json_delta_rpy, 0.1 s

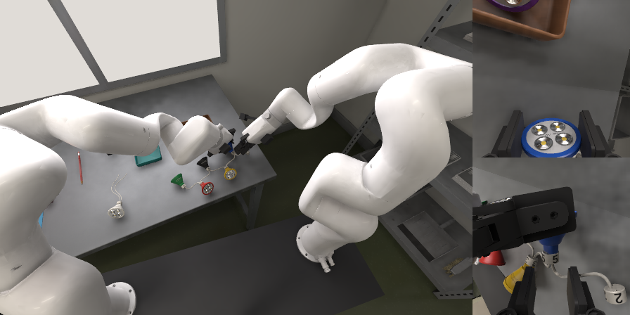R 441 -180 59, -10 71 -70, 30 -65 -70, 29. L 486 -122 45, 38 -36 -85, 31 -82 48, 48. Camera -32 -20 696, 56 -16 -81, -27 -96 0

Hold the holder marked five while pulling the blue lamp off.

{"right": {"position": {"x": -0.5, "y": 4.9, "z": -4.7}, "rotation": {"roll": 0.0, "pitch": 0.0, "yaw": 0.2}}, "left": {"grip": 0.44}}
